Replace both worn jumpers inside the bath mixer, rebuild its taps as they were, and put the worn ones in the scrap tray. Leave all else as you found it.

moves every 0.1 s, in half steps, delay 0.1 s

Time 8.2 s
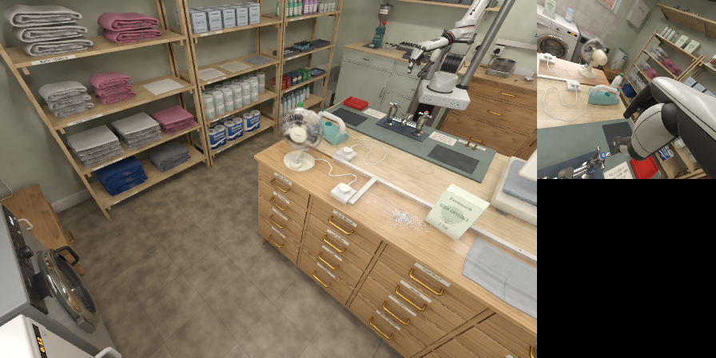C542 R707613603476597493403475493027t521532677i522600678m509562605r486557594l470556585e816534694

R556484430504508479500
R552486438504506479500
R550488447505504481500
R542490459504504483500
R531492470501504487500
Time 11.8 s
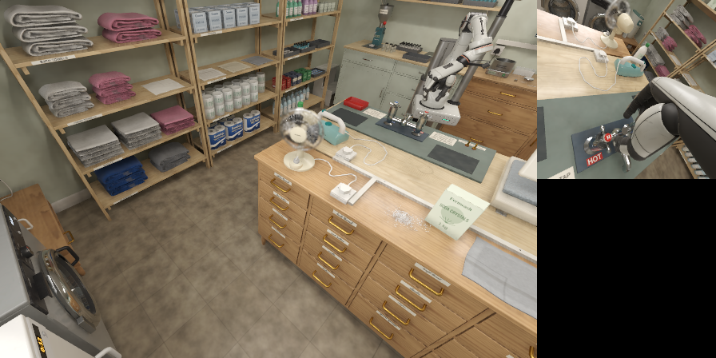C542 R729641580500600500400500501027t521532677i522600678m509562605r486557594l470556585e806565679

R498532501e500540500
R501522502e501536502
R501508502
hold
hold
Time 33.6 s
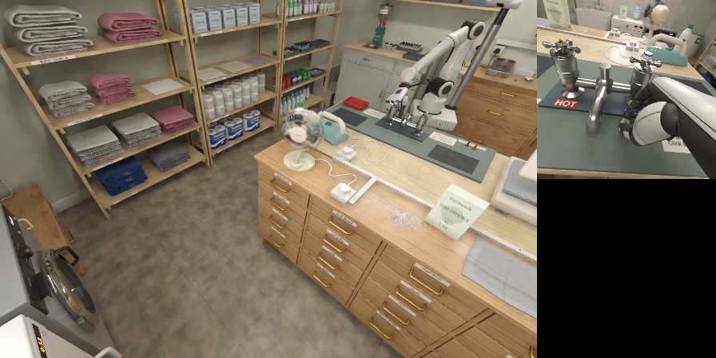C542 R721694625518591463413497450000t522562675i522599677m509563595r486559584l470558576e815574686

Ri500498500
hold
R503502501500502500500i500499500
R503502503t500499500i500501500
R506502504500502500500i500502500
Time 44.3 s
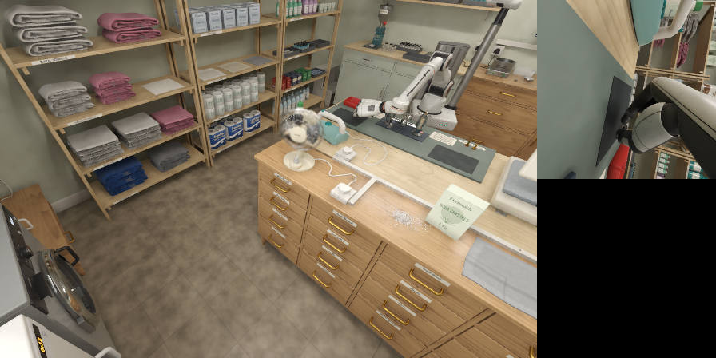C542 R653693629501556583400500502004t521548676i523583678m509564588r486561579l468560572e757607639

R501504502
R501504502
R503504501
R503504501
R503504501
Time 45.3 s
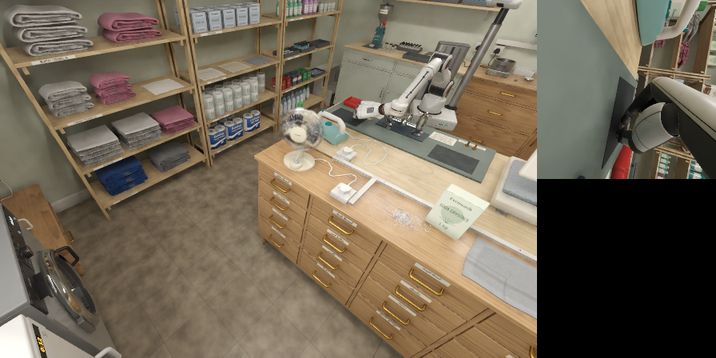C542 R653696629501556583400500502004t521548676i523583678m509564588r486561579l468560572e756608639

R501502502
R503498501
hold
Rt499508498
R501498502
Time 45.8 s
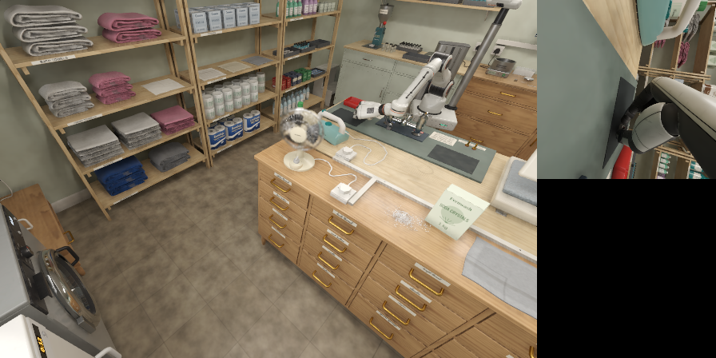C542 R653696629501556583400500502004t521548676i523583678m509564588r486561579l468560572e756608638

hold
hold
Rt501505499i501495499
Rt500501500i500499500
Rt500499500i500501500
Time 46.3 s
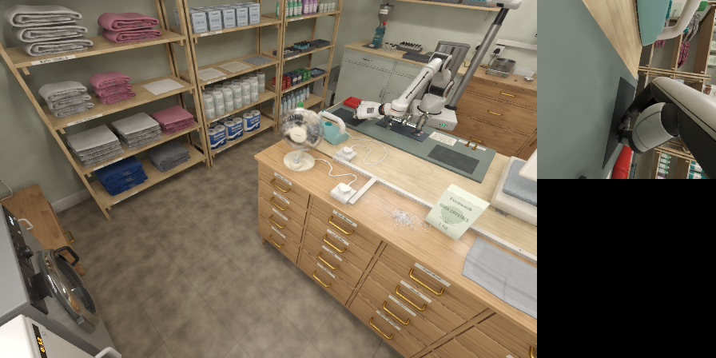C542 R653696629501556583400500502004t520548676i523583678m509564588r486561579l468560572e756608638

Rt500499500i500502500
Rt500498500i500502500
Rt500498500i499503500
Rt501493500i499510500m500498504r500498503l501498503
Rt501492500i498513500m500499506r500498505l500499505
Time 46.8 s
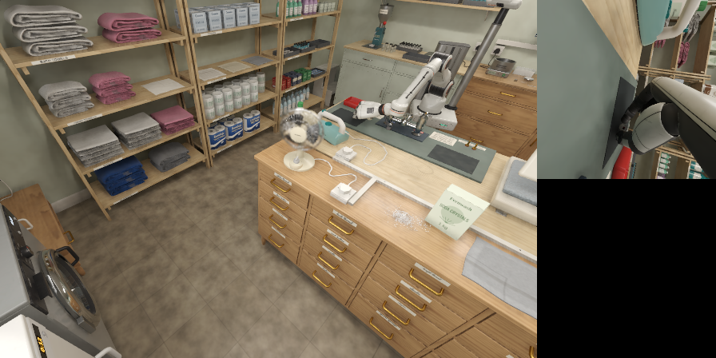C542 R653696629501556583400500502008t520545677i523585678m509564588r486561579l468560572e756608638

Ri499509500m499498511r500497510l501498505
Ri500503500m499499509l502496505
Ri500499500m500500506r500500505l501497505
Rt501499500m500501505r500500503l501498504
Rm500500503r500500503
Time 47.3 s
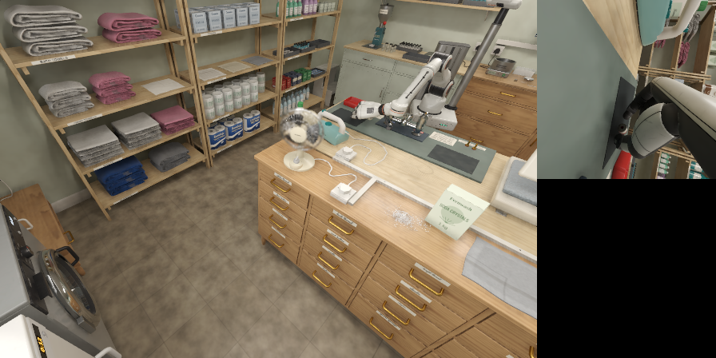C542 R653696629501556583400500502021t521537676i522597678m509561600r486558589l470555580e756608639

Rm500500503l501500503
Rm500500503r500499502
Rr500499502
Rl500501501
hold
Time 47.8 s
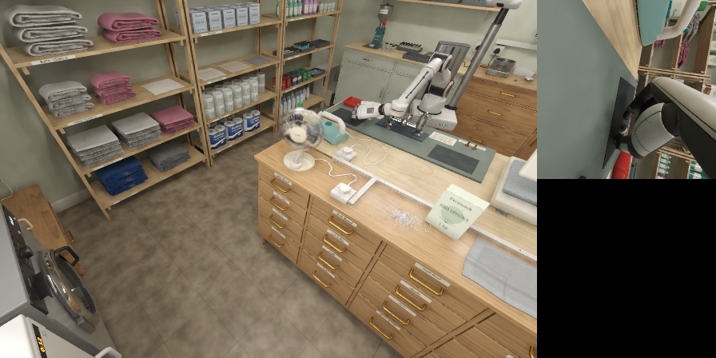C542 R653696629501556583400500502021t521537676i522596678m509562605r486557594l470555584e756608638

hold
R503492501497500499500
R503482503494500500500
R502468506483500500500
R501458508472500500500
R502460510468500500500
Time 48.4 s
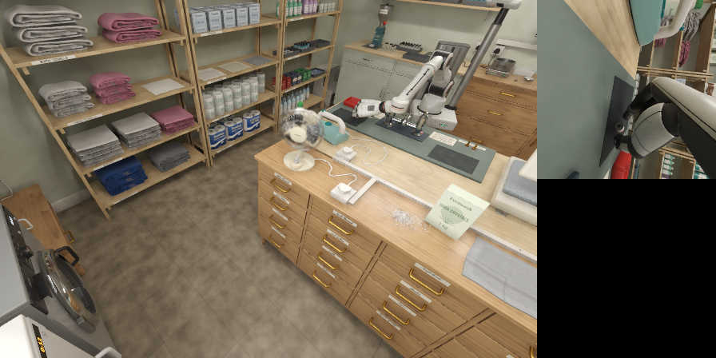C542 R653693629501561579400500501021t522537676i522596678m509562605r486557594l470556584e758605641

R502472510468500500500
R502476510468500500500
R503476512468500500500
R501478513468500500500
R501482513466500501500
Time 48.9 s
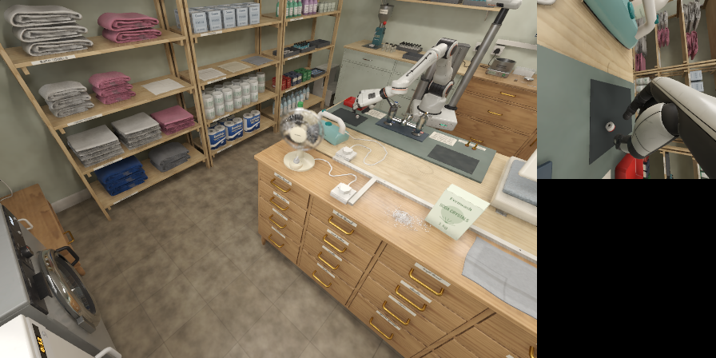C542 R653686630501582558400501501021t521537676i522596678m509562605r486557594l470556584e765592653

R501484513466500501500
R503486512466500501500
R503490512468500500500
R503492514468500500500
R503496512468500500500
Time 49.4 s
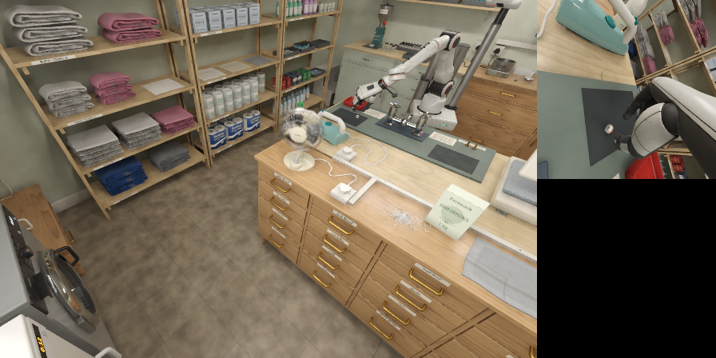C542 R653684632501595530400500501021t522537676i522596678m509562605r486557594l470556584e771585664

R503496512466502501500
R503496512466502501500
R503496512468500500500
R502498510474500500500
R501498508481500501500
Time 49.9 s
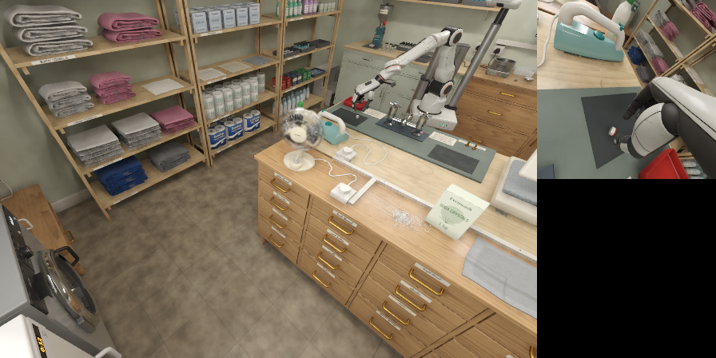C542 R653683633500600500400500501021t522537676i522596678m509562605r486557594l470556584e776581672

hold
hold
hold
hold
Rt499494501i499507501
Rt499479503i498524503
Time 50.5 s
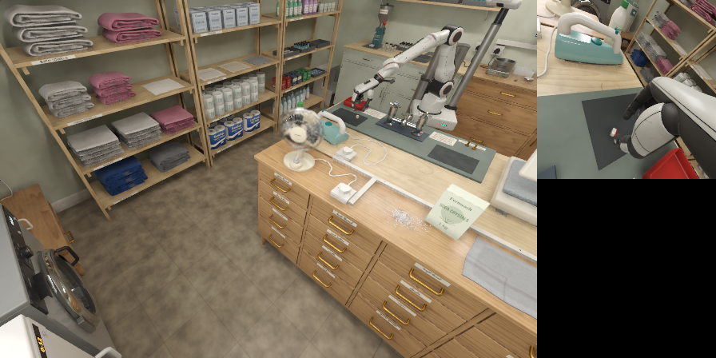C542 R653683633500600492400500501021t521537676i522597678m509562605r486557594l470556584e777580674

Rt500465502i499536501
Rt501456498i501542497
Rt501467496i502529495
hold
hold
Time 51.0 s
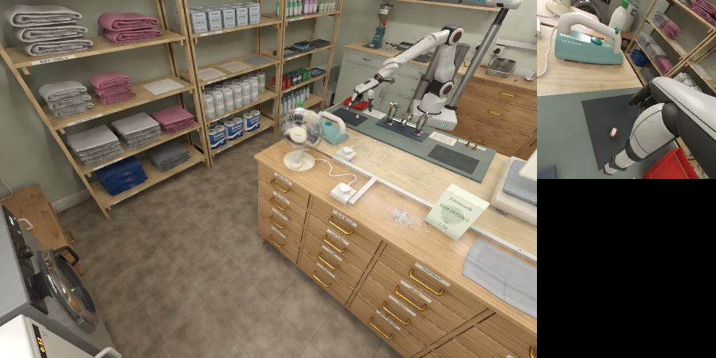C542 R653683633500600492400500501095t522488676i522645677m509562606r486557594l470556584e777580674

Ri500503499
R502498499498500501500t500502501i499497501
Rt500508501i500491501
R501502502497500499500t500512501i500488501
R501504502496500500500t500513501i500491500
R503504501i500496498
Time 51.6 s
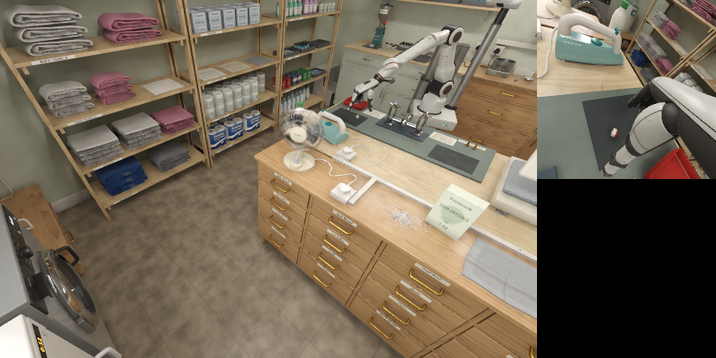C542 R653684633500600490400500501087t521491676i522636680m509562606r486557594l470556584e777580674

R503502501496500502500i500494499
R503504501496500500500t500502498i500491499
R503506501493498499500t500508499i500489500
R502508499492498501500t500510500i500489500
R502510499492498501500t500511500i500487495
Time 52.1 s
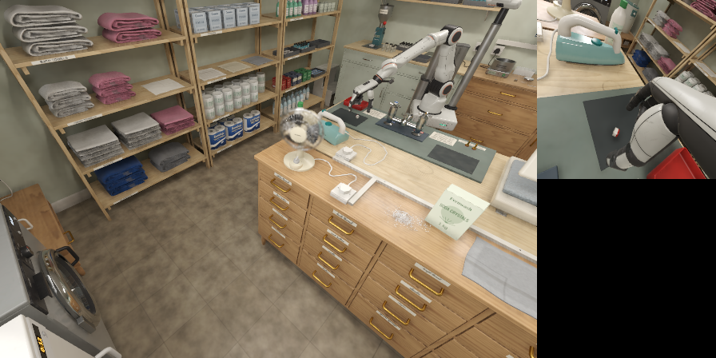C542 R653685633500599486400500500068t522503677i522623678m509562606r486557594l470556584e777580675

R503510501492498501500t500511500i500488491
R503508501491500499500t500510500i501488483
R503508501493500499500t500509495i502489483
R503508501494498500500t500509489i502490488
R503506501494498500500t501510483i501497495
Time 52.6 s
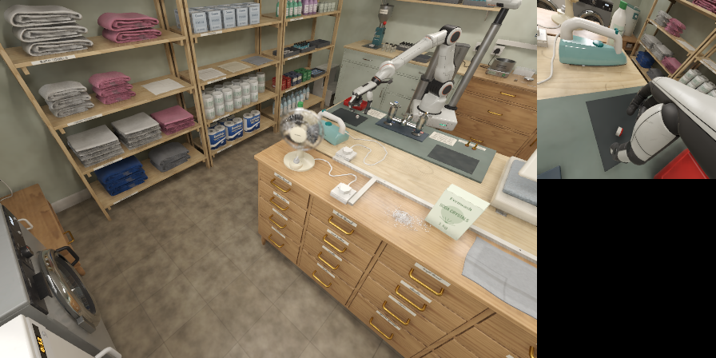C542 R653688632501598479400500499041t522520676i523602661m509562606r486557594l470556584e776580676

R503506501494500500500t500506488i500497499
R502506499494500500500t501507488
R502506499494500500500t500505496i500499500
R501506502496500500500t499502500i500498499m500500498r500500499l500500499
R503506501496498500500t500499499i500499500m499500500r499500500l500500501
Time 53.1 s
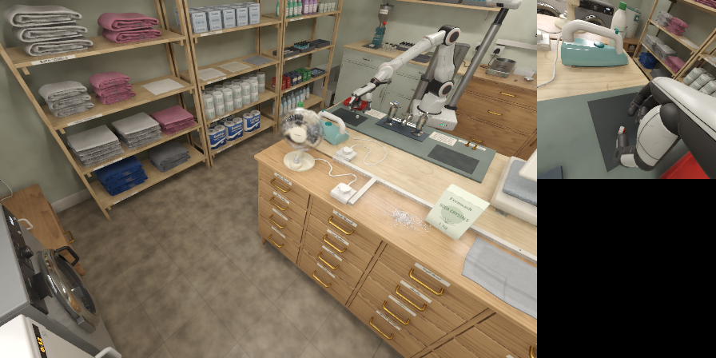C542 R653690632500596473400500498025t523533656i524596656m509562606r486557594l470556584e775581676

R503506501494498500500t501502497
R503506501494500500500m500500501l500500501
R502504499496500500500
R502502499496500500500t500502500i500499500
R502502499t501504499i501497499m500500498r500501497l501500498
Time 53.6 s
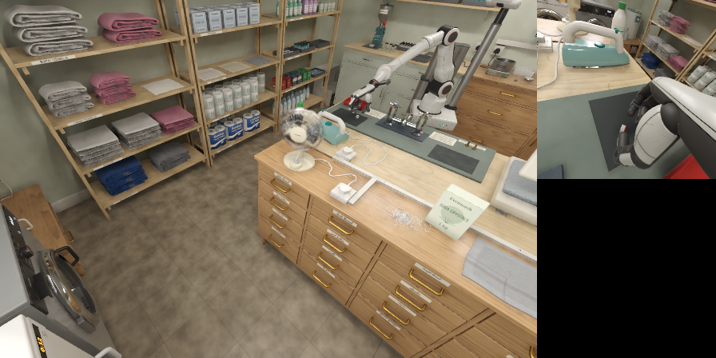C542 R654692632501595469400500498022t523535654i524596656m509562605r485557594l469556585e774581677

R503502501498500501500t500501500i500499500m500500501r501500500l501500500
R502502499496498502500t501501500i500501500m500500501
Rt500500501
R501500502
R503500501
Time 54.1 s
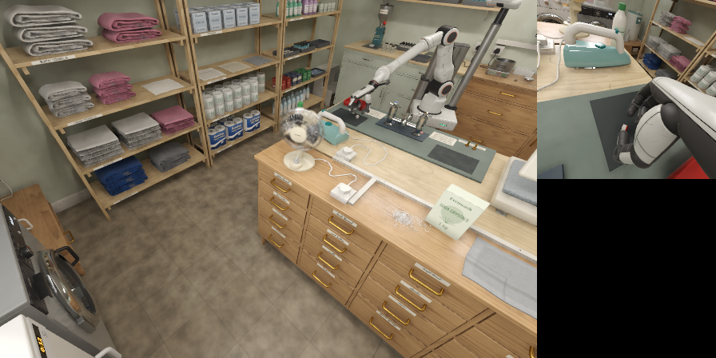C542 R653693632501594466400500497020t524537655i524595656m509562606r486557594l470556585e773581677

hold
hold
hold
hold
R500502500498502501500
R500508500
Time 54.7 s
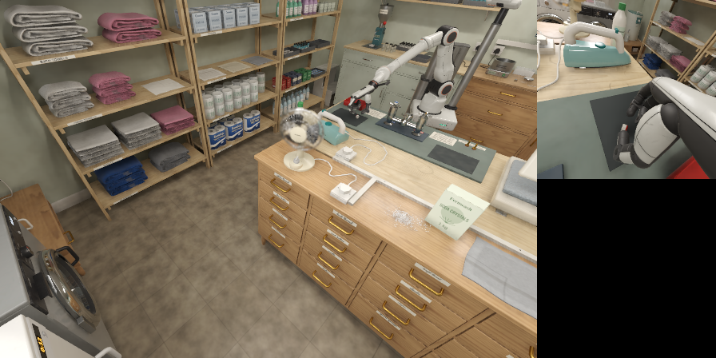C542 R653693632501594466400500497020t524537655i524596656m509562606r486557594l470556585e773581677

R503518501499504498500
R503520501
R502520499500502500500
R502516499
R502510499
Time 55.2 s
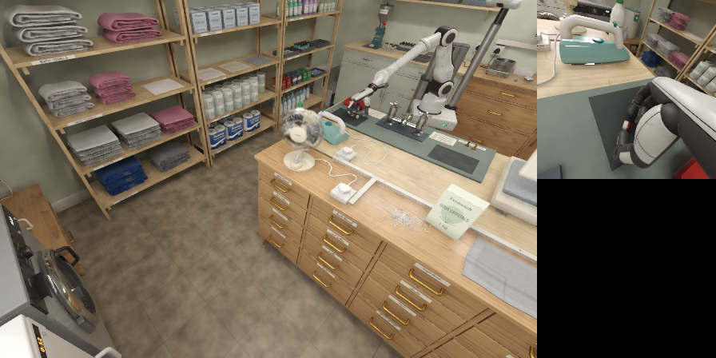C542 R653699632501594465400501499020t524537655i524596656m509562606r486557594l470556585e771582677

R502504499
hold
R503500501
hold
hold
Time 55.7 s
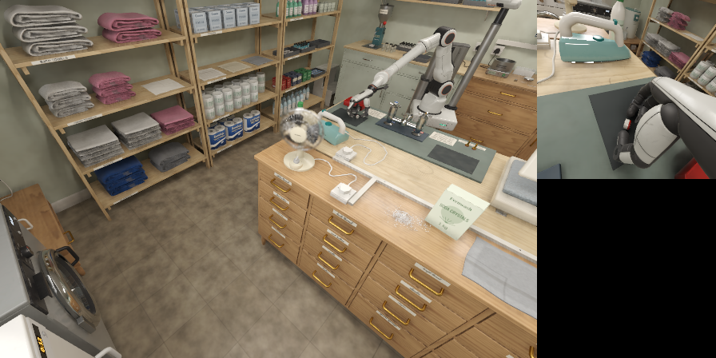C542 R654700632500594465400500499020t524537655i524596656m509562606r486557594l470556585e770583677

Rt500504499i500498500
Rt500506499i500495500
Rt500505500
Ri500495500
Ri500495500
Rt500501500
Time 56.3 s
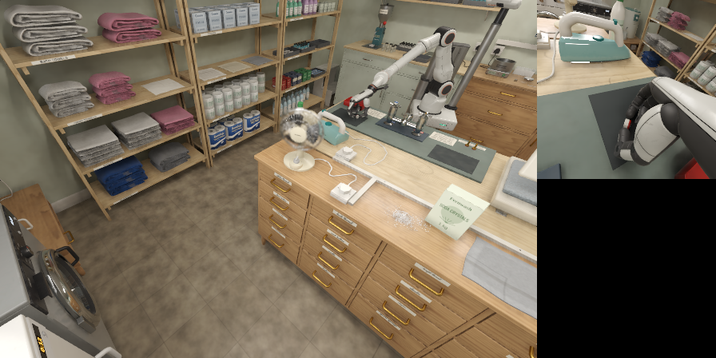C542 R654700632500594465400500499012t524543655i525591656m509562606r486557594l470556585e770583677

Rt500502500i500495500
Rt500503500i500495500
Rt500504500i500495500
Rt500504500i500495500
Rt500499499i500499499
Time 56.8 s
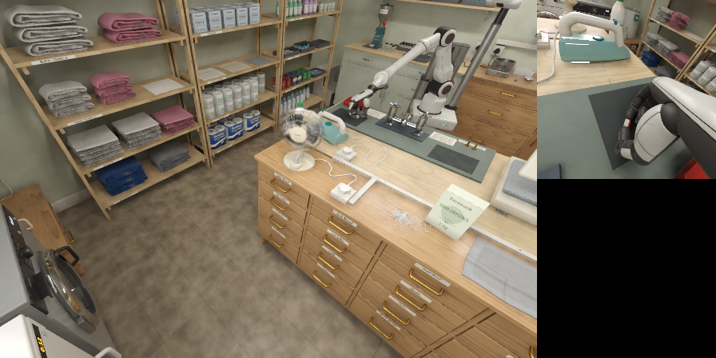C542 R654700632500594465400500499006t524546655i525585657m509562606r486557594l470556585e770583677

R502498499501500502500t501501498i501497498m500500499r499500499l500500499
Rt501504498i501495497m500499495r500500496l500500496
Rt501506497i501494497l501500496
Rm500500495r500500496l501501496
Rt500507498i501494498m500500495r500500496l501501496
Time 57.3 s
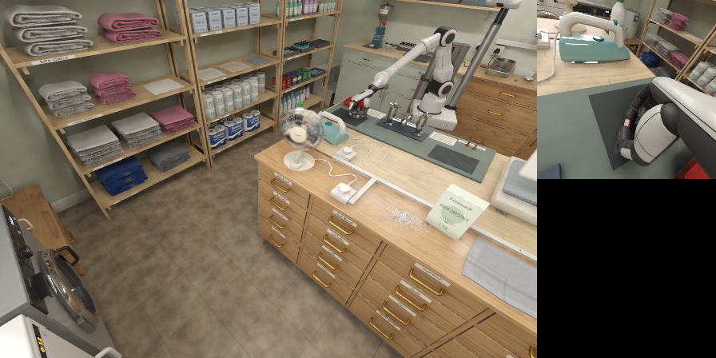C542 R653700632500594466400500499004t525547654i526583656m509561601r486557590l470556581e770583676

Rr500500496
Rm500500496r500501496l500501497
Rm500500496r500501496l500501497
R502494499
R502488499502500499500i501493497m500500496r499501496l500501497
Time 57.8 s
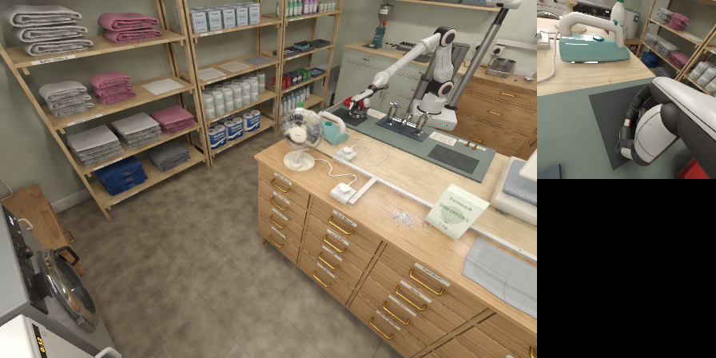C542 R653700632500594466400500499003t524547654i526583657m509561594r486557584l470558576e770583676

R503478497504500500500
R507466491506498500500m500501497r499501497l500501497
R511454480509496501500
R518448469513492501500t501506498m500502498r500502499l500501499
R527444450517488500500
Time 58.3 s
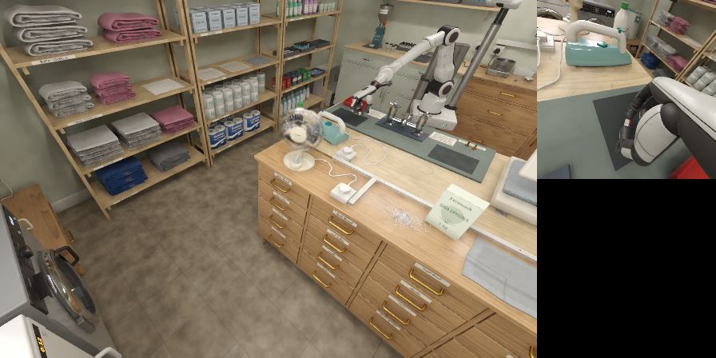C542 R655692628500596471400499497004t524547654i525583657m509562590r486558580l469559572e774581676

R535442436520486501500
R541442425520486503500m500501500r499502499
R543448420518484501500
R544450422518482501500
R546454421519482503500
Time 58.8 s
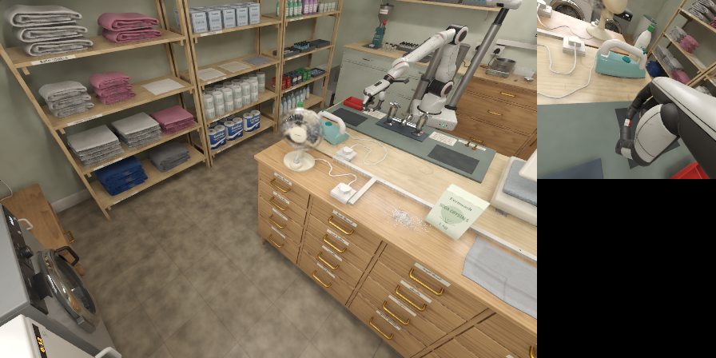C542 R665677610502599488401500484005t524547654i525583657m509564589r485561579l469560572e783578672

R552462421519480503500
R559472422517480504500
R563476421517480504500
R564480424517478504500
R564484424515478505500
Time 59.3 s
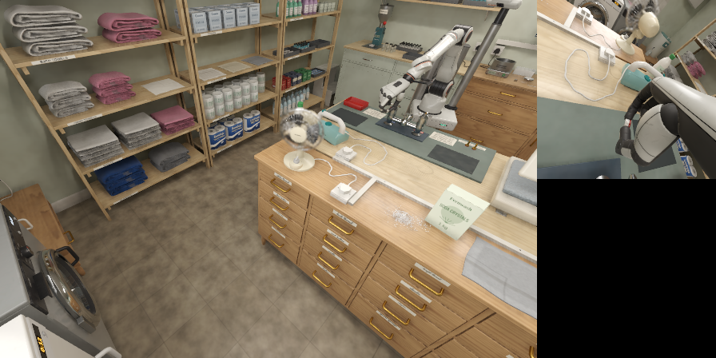C542 R680668589497600507406500466005t524547654i525583657m509564589r485561579l469560572e787578667

R569488425515478505500
R570488427516478507500
R572492428516478508500
R575500431517480510500
R576508437518480512500
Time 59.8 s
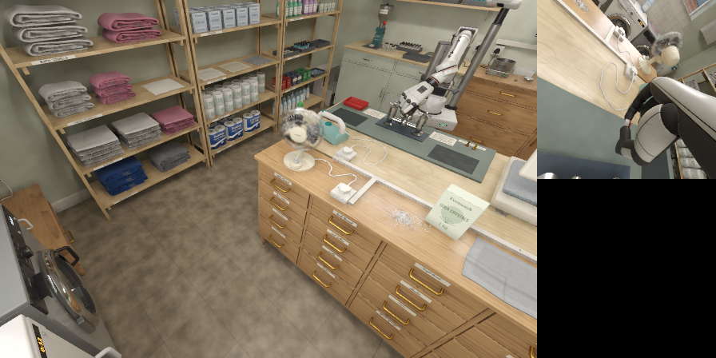C542 R698666569487597521415500448005t524547654i525583657m509564589r485561579l469560572e791579660

R582516441520480513500
R581520445521482515500
R580524448519482516500
R582526452520482518500
R582532458520482518500
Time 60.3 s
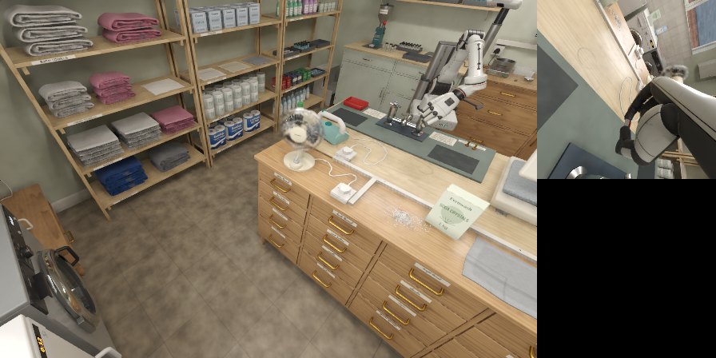C542 R719671554467588536426500433005t524547654i525583657m509564589r485561579l469560572e796581651

R582536463521484520500
R580544474519486520500
R581554482519488520500
R578560490520490522500
R572560490517490521500
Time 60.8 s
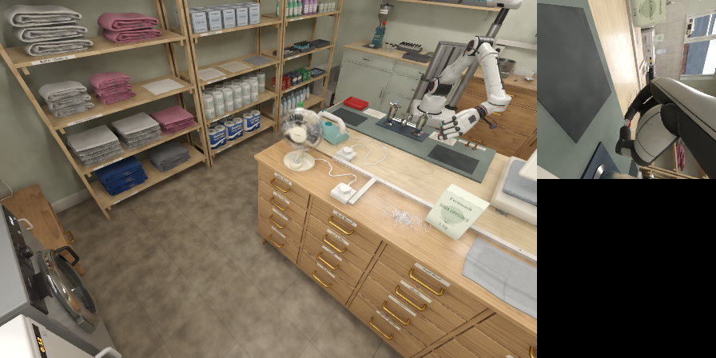C542 R740682546446571545436500423005t524547654i525583657m509564589r485561579l469560572e803587639

R556552495513494516500
R539544499511496511500
R522530500507498506500
R512520502503498503500
R505514502t502505498
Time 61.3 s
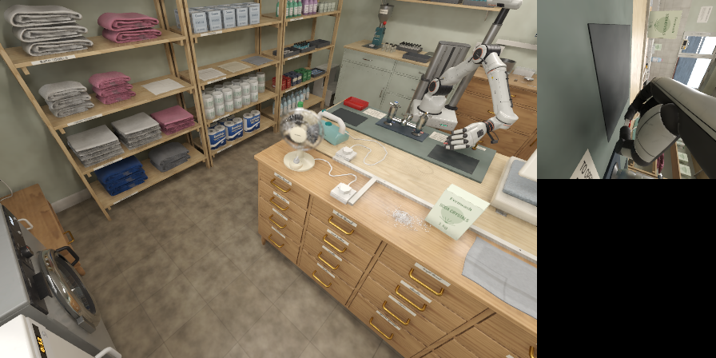C542 R752693544435558549440500420005t524547654i525583657m509564589r485561579l469560572e810594628

R503512501
R503506501500500500500
R501504502
hold
hold
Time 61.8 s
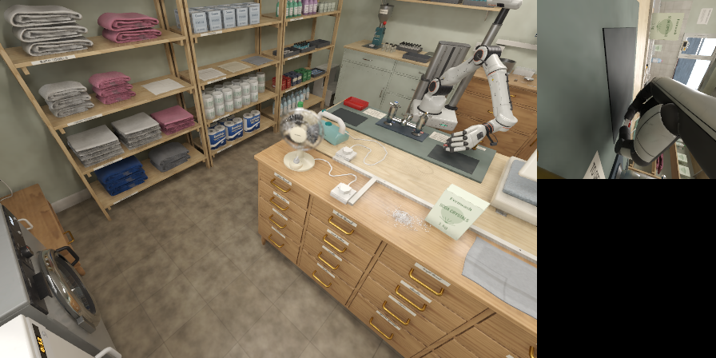C542 R753696544434557549440500420005t525547654i526582657m509564589r485561579l469560572e811595627

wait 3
R497498503
hold
R497496503
hold
R499498503
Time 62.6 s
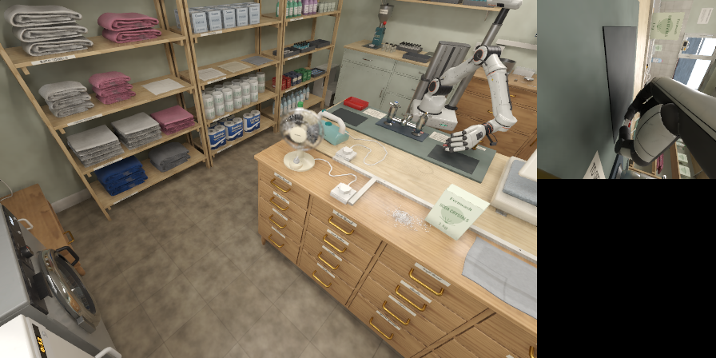C542 R752696544434558549440500420005t525547654i526582657m509564589r485561579l469560572e810595627

hold
R499500503
R499502503
R499504503
R499504503
R499504503
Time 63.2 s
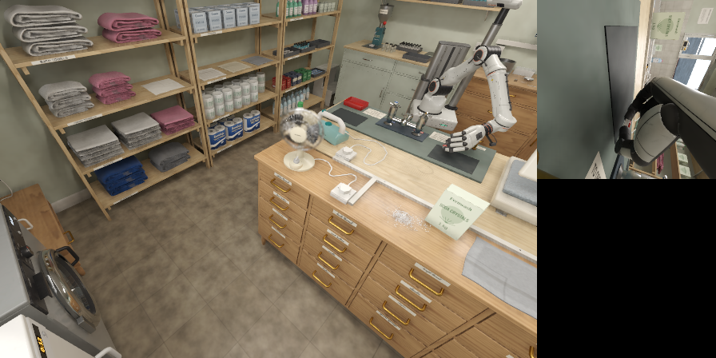C542 R752697544434558549440500420005t525547654i526582657m509564589r485561579l469560572e810595626

R499504503
R499504503
R501504502
R501504502
R499498503
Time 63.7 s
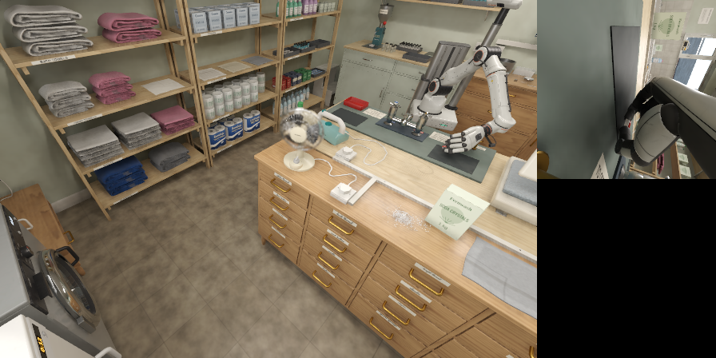C542 R752698544434558549440500420005t524547654i526582657m509564589r485561579l469560572e810596626

hold
hold
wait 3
Rt500504499i501494497
Rt500502500i500498499
Rt500499500i500501500
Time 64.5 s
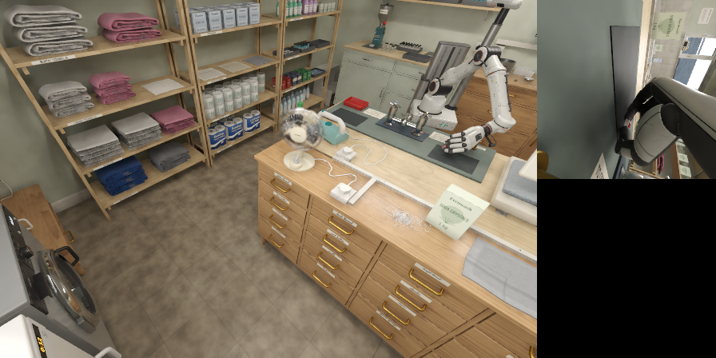C542 R752698544434558549440500420005t525547654i526582657m509564589r485561579l469560572e810596626

Rt500499500
Rt501498500i500502500
Rt501498500i500502500
Rt500494500i499506499m500499502r500499501l500499501
Rt499487502i498512499m500499507r500498506l501497504
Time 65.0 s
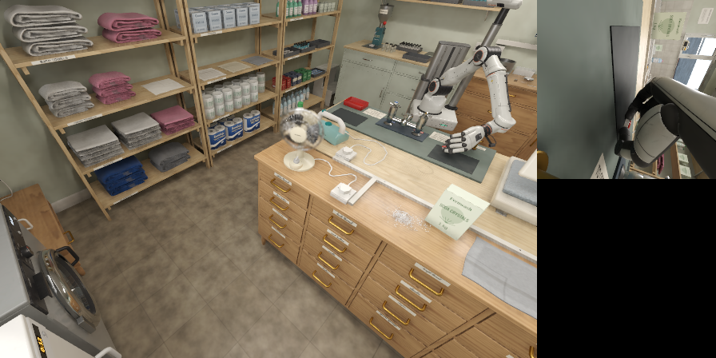C542 R752698544434558549440500420009t525544654i525585657m509564589r485561579l469560572e810596626

Rt498483503i498514500m500499508r500498505l502496506
Rt498485502m500500509r500498509l501499506
Rt499490500m500500508l501499504
Rt500500498m500499507r500500505
Rt501507498r500500503l500500502
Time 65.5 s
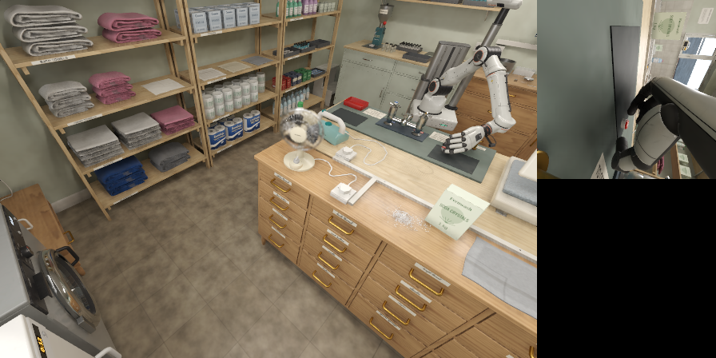C542 R752698544434558549440500420035t522525656i523600657m509563602r486558589l469556580e810596626

Rm500499502r500500503l500500502
Rm500500501l501500502
R499496503t500502500r500499502l501500502
Rl501500502
R499494503
